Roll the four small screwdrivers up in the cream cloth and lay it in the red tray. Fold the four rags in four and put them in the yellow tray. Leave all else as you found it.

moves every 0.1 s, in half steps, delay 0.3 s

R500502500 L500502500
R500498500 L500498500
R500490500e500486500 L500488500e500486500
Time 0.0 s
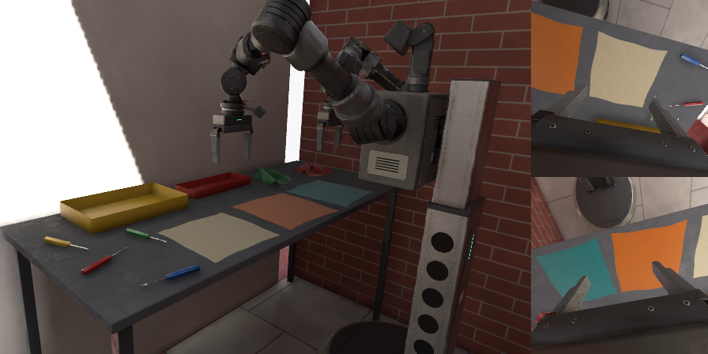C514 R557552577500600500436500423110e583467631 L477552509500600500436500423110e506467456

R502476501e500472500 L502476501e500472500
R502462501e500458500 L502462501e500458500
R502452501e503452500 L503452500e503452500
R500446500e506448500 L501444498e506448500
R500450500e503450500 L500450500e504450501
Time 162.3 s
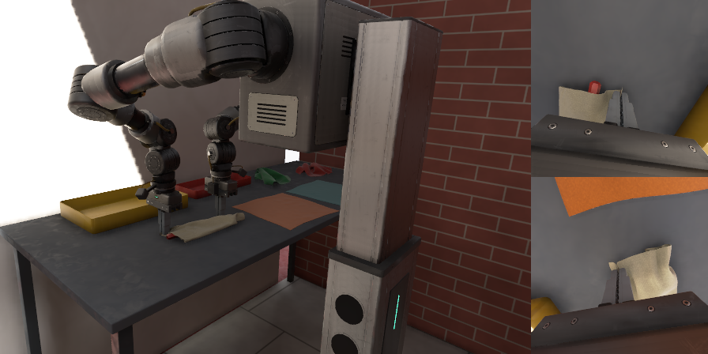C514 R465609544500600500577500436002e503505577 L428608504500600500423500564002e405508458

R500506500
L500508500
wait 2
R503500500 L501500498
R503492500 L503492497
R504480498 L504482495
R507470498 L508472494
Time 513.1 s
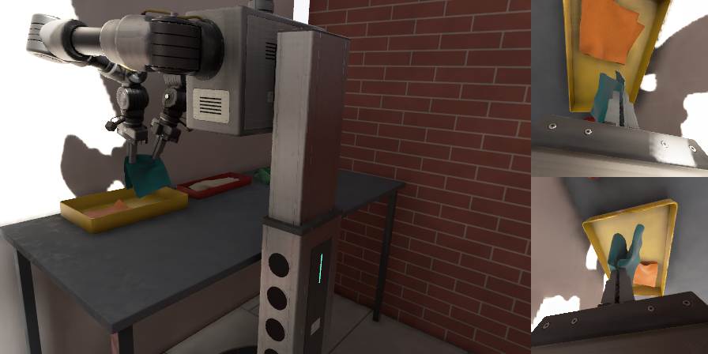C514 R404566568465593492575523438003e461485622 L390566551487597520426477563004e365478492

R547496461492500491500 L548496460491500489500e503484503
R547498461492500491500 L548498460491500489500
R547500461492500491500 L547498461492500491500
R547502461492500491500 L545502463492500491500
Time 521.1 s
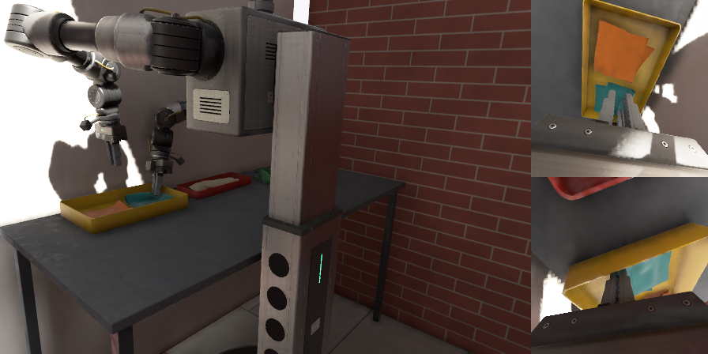C514 R400604579496593464575479437003e457508610 L380567541506599508423500564017e361475481

L507516504499500502497
L515534507499500502493
L524556515496500502500
L528568519495500503493
L534576522493500505500
R500502500 L533576520495500506495
L530576518496500505500
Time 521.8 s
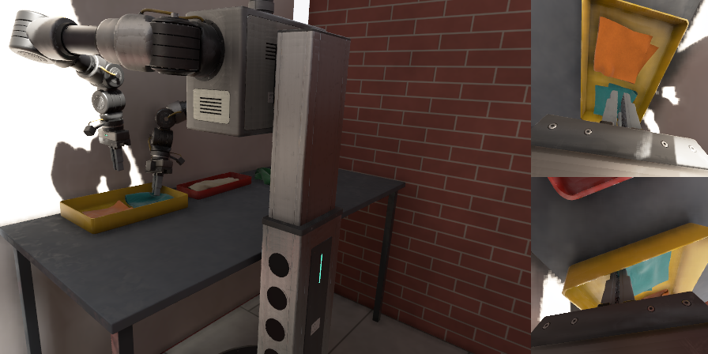C514 R400604579496593464575479437003e457508610 L384574543505600506423500564004e363482488

L527578515496500505500e527546545
L522582511
L516580509497500503500
L510564503
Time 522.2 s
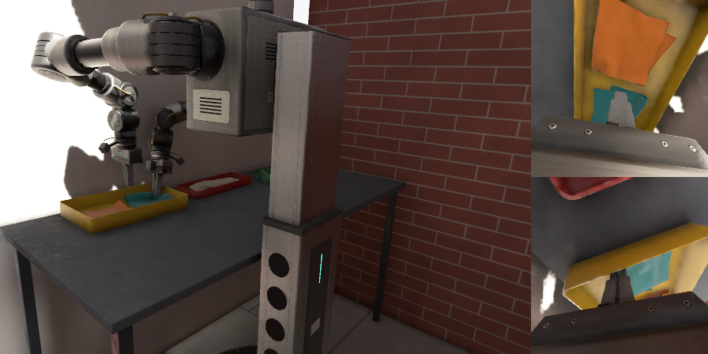C514 R400604580496593464575479437003e457508610 L389587546502600503423500564000e367490495

L504538501499500502500
L503516500
hold
L500502500
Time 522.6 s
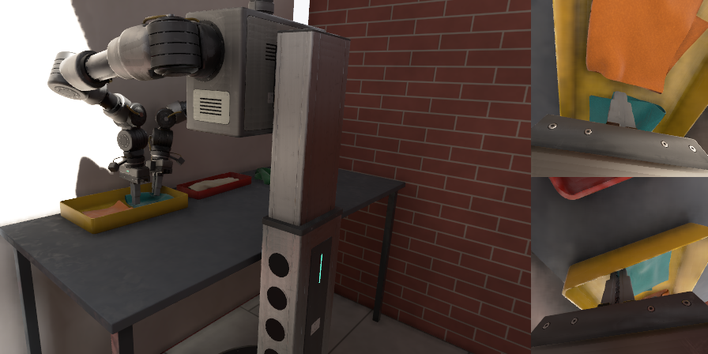C514 R400604580496593464575479437003e457509610 L393603548500600500423500564000e372500501

hold
hold
L499506502
L500512503
L500516503
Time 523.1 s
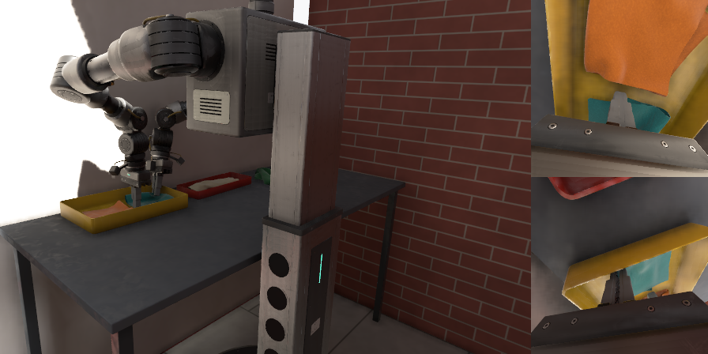C514 R400604579496593464575479437003e457509610 L393605548500600500423500564000e372502502

L500514500
L500510500
L500508500
hold
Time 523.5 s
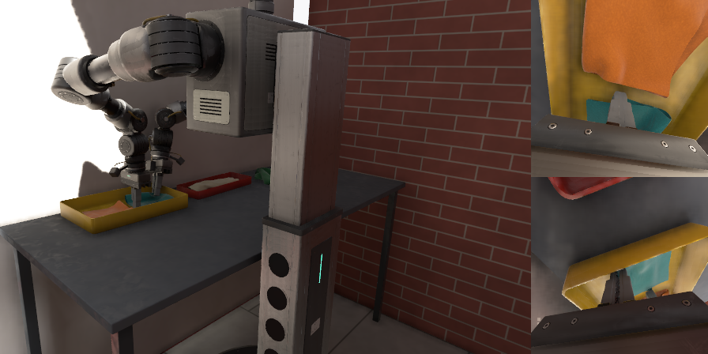C514 R400604579496593464575479437003e457509610 L393606548500600500423500564000e373503502

L500506500
L504506498
L507504495
L511504494
